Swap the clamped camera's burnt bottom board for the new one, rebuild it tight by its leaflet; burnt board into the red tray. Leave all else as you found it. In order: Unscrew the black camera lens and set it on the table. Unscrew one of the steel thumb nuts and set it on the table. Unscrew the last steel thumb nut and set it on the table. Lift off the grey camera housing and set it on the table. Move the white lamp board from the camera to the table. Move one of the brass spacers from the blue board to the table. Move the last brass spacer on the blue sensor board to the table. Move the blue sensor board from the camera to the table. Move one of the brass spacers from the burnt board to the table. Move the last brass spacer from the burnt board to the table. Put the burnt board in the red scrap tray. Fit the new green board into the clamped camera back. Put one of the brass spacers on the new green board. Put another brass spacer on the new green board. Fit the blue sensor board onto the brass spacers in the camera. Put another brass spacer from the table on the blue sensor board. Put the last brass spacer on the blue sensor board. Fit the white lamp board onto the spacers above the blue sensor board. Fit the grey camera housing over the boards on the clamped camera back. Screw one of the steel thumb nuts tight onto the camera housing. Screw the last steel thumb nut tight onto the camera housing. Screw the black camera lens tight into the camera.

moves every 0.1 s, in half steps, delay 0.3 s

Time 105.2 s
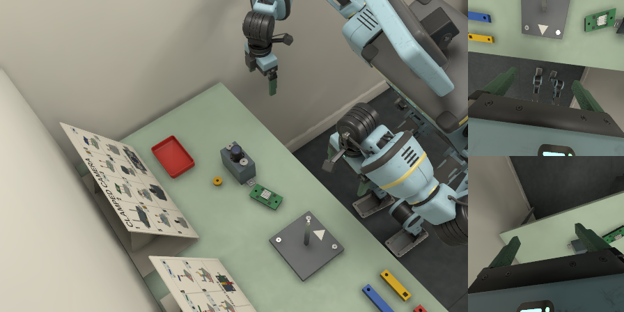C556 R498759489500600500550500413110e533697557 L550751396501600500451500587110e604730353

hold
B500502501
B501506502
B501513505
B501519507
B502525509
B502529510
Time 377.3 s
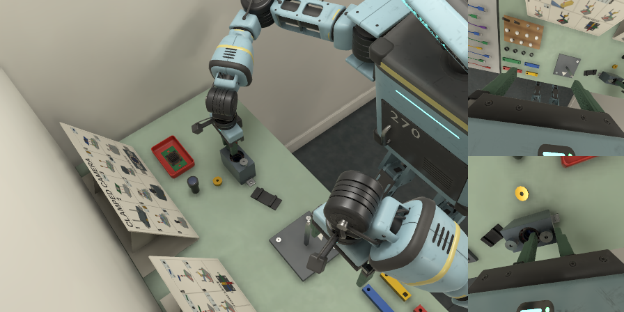C556 R472782444500600500431500572036e500705512 L531704325500600500442500581110e596682298

hold
hold
R500500500500502500476
hold
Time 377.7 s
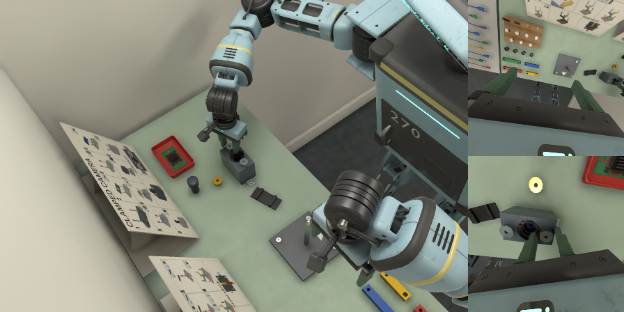C556 R472782444500600500416500554036e500705512 L531704325500600500442500581110e596682298

R498500499500500500500
hold
hold
hold
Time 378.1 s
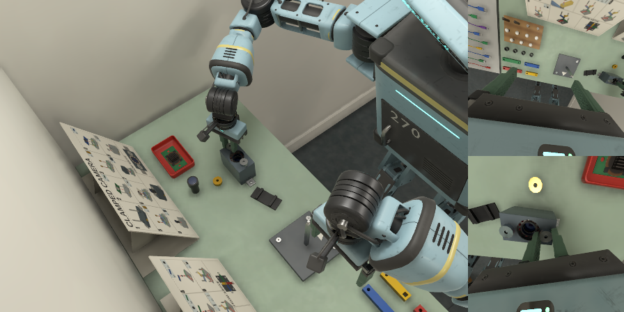C556 R472782444500600500416500555023e500705512 L532704325500600500442500581110e596682298

R500500500500526500500
R500500500500554500500
R500500500500578500500
R500500500500598500500
R500500500500606500500e500496500
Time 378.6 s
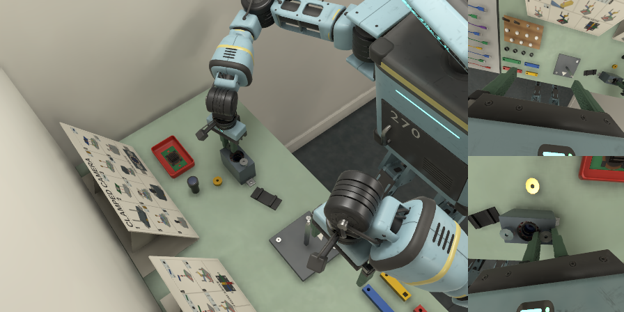C556 R472782444500600500429500570023e500705512 L531704325500600500442500581110e596682298

R500500500500608500500
R500500500500608500500
R500500500500608500500
R500500500500606500500
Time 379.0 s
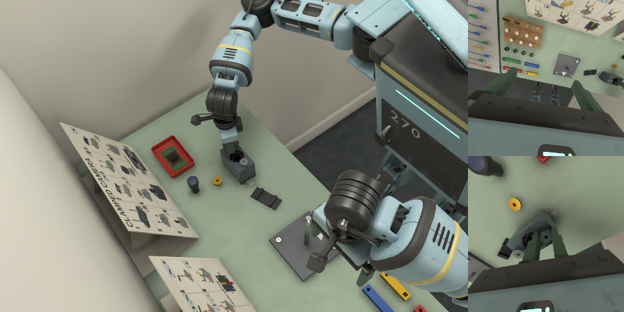C556 R472782444500600500498500600023e500705512 L531704325500600500442500581110e596682298

R500500500500608500500e500498500
R500500500500608500500
R500500500500608500500
R500500500500608500500
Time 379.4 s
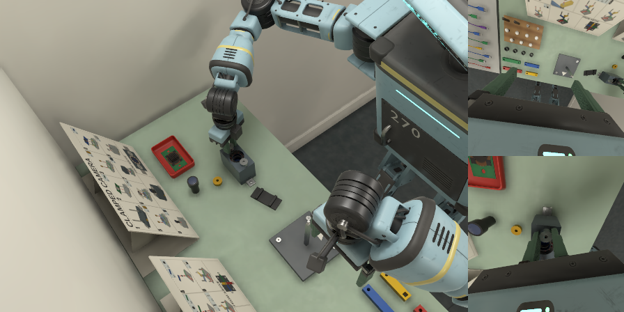C556 R472782444501600500573499569023e500706512 L531704325500600500442500581110e596682298

R500500500500608500500
R500500500500608500500e500496500
R500500500500608500500
R500500500500610500500
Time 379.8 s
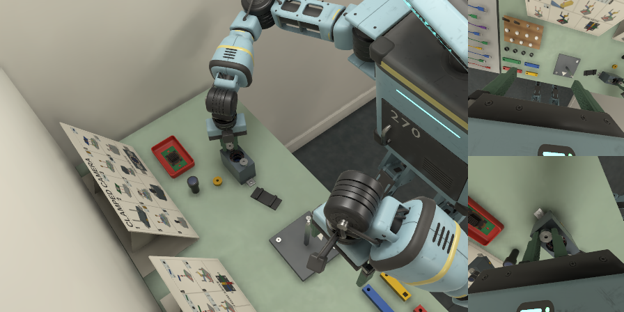C556 R472782444501600500600499494023e500707512 L531704325500600500442500581110e596682298

R500500500500610500500
R500500500500610500500
R500500500500610500500e498496499
R500500500500610500500
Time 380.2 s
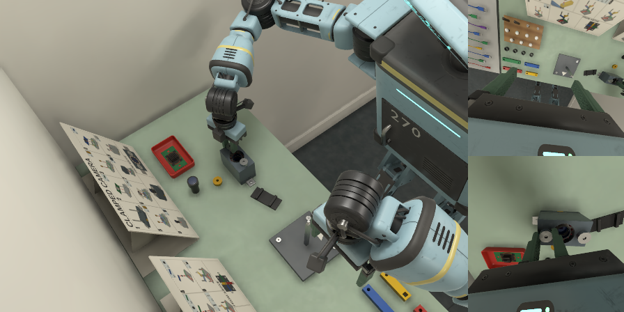C556 R472782444501600500564500423025e500707512 L531704325500600500442500581110e596682298

R500500500500610500500
R500500500498612499500
R500500500498612499500
R500500500500610500500
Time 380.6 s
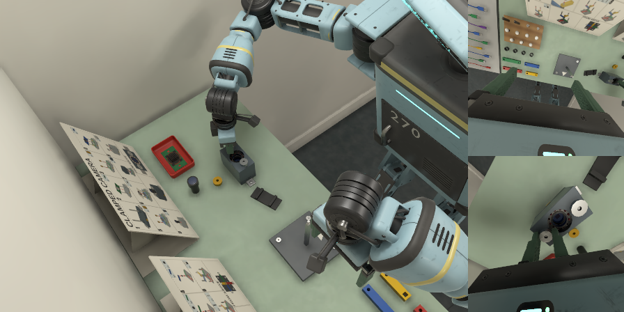C556 R472782444501600500477500403025e500706512 L531704325500600500442500581110e596682298

R500500500500610500500e499498497
R500502500500610500500
R500502500500606500500
R500500500500580500500
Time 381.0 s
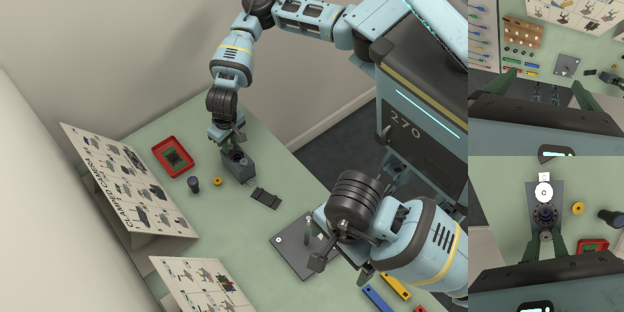C556 R472782444501600500418500442025e500707513 L531704325500600500442500581110e596682298

R500500500500550500500
R500500500500526500500
hold
hold
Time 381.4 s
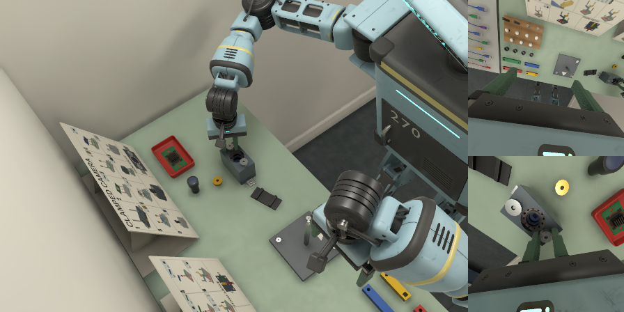C556 R472782444500600500400500498024e501707513 L531704325500600500442500581110e596682298

R500500500500502500512
hold
hold
hold
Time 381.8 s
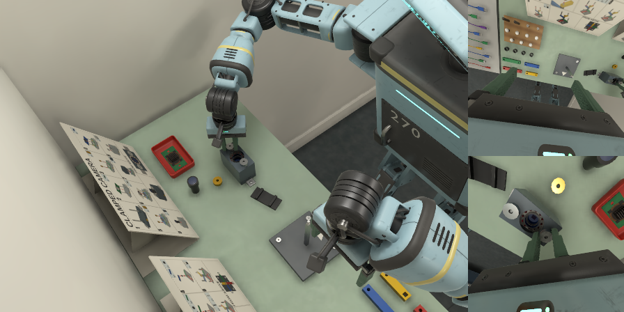C556 R472782444500600500400500501026e501707513 L531704325500600500442500581110e596682298

R500500500500496500500
R500500500500476500500
R500500500500450500500
R500500500500424500500
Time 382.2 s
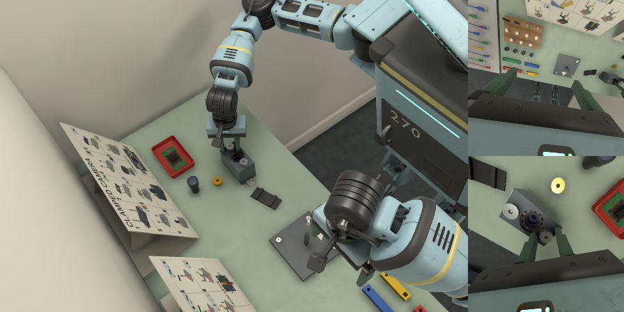C556 R472782444500600500400500498035e501707513 L531704325500600500442500581110e596682298

R500500500500406500500e498492499
R500500500500396500500
R500500500500396500500
R502500501500398500500
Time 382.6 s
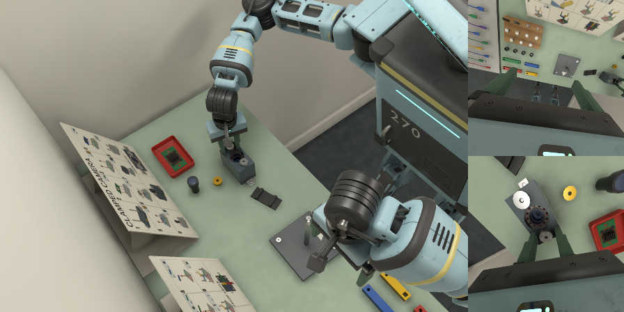C556 R472782444500600500420500441035e500707513 L531704325500600500442500581110e596682298

R500500500500396500500
R498500499500396500500
R500500500500394500500e499494497
R500500500500396500500
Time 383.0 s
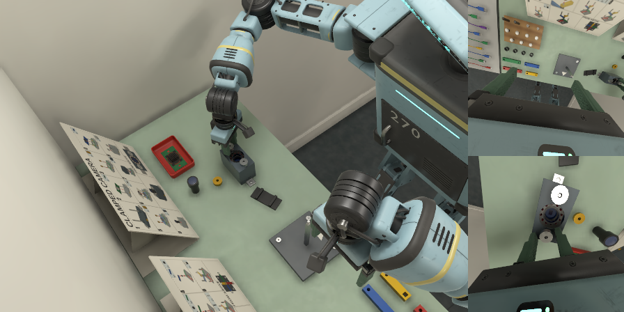C556 R472782444501600500476500403035e500707513 L531704325500600500442500581110e596682298

R500500500500398500500
R502502501500396500500
R500500500499396502500
R500500500500396500500
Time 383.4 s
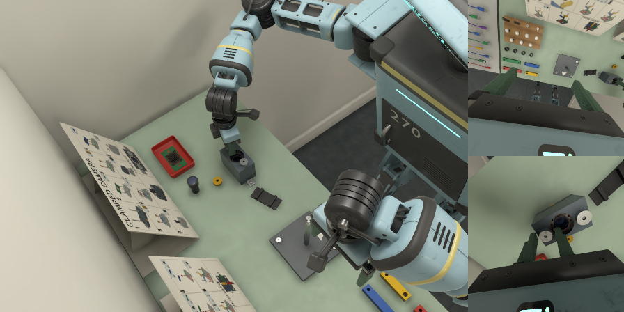C556 R472782444501600500553500415035e500706512 L531704325500600500442500581110e596682298

R500500500502396501500e497494497
R498500499500396500500
R498498499500398500500
R500500500500398500500
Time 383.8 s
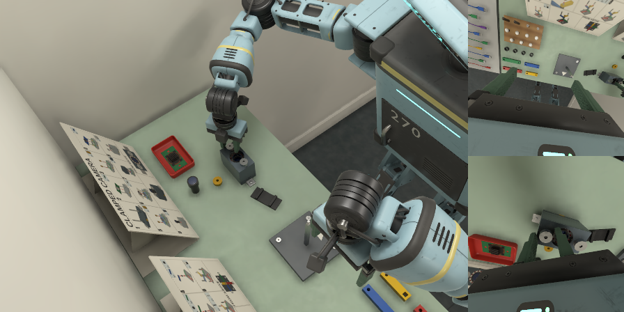C556 R472782444500600500598500478035e500706512 L531704325500600500442500581110e596682298

R500500500500396500500
R500500500499394502500e500496500
R500500500499400502500
R500500500500426500500
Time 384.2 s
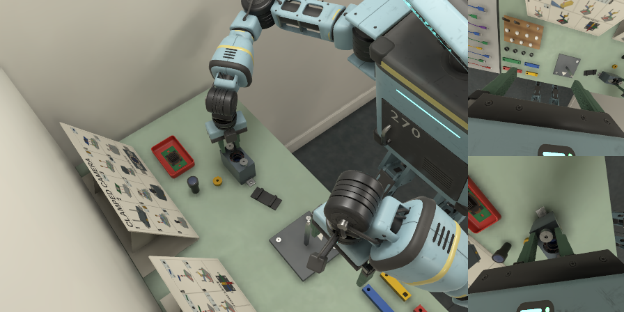C556 R472782444501600500584499554035e500706512 L531704325500600500442500581110e596682298

R502500501500454500500
R500500500500476500500
hold
hold
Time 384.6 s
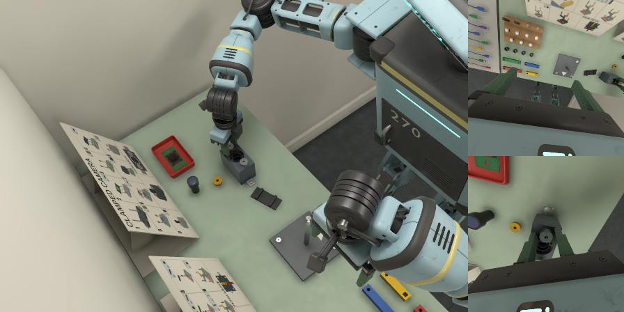C556 R472782444500600500541500591035e500706512 L531704325500600500442500581110e596682298

R500500500500500500476
hold
hold
hold
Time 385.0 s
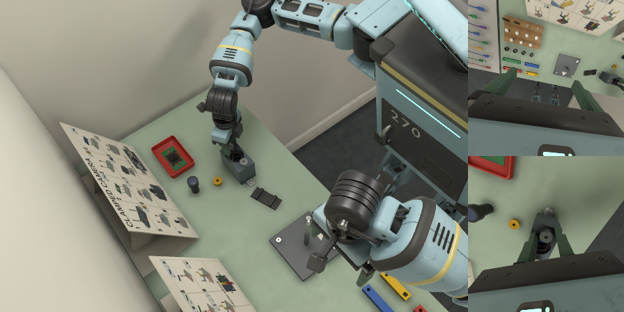C556 R472782444500600500538500593027e500706512 L531704325500600500442500581110e596682298

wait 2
R500500500500526500500
R500500500500554500500
R500500500500578500500
R500500500500598500500e498496499
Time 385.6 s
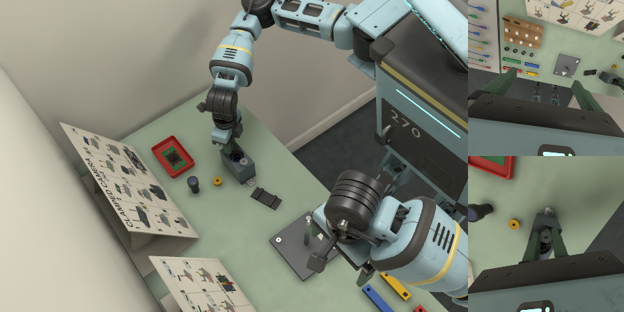C556 R472782444500600500545500589023e500706512 L531704325500600500442500581110e596682298

R500500500500608500500
R500500500500610500500
R500500500500608500500
R500500500500608500500
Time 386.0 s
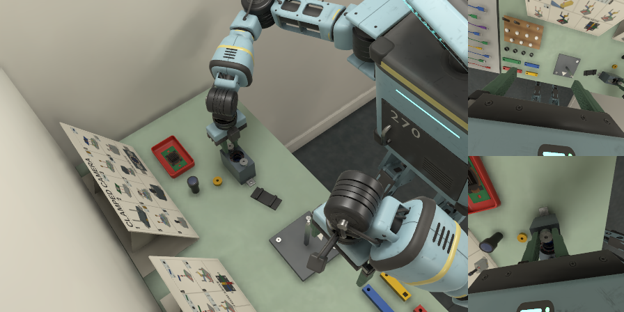C556 R472782444500600500591500542024e500706512 L531704325500600500442500581110e596682298

R500500500500608500500e499496497
R500500500498608499500
R500500500498608499500
R500502500501608498500
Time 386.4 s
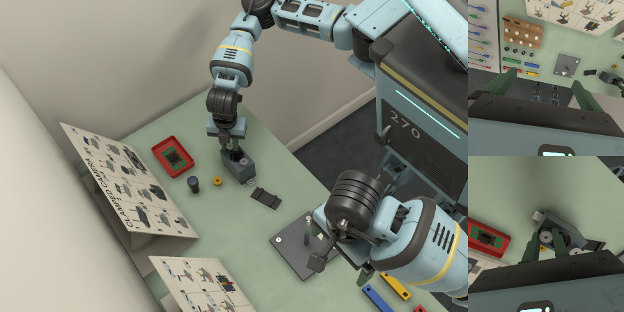C556 R472782444500600500589500454023e500706512 L531704325500600500442500581110e596682298

R500500500500608500500
R500500500500606500500
R500500500500608500500e500498500
R500500500500608500500
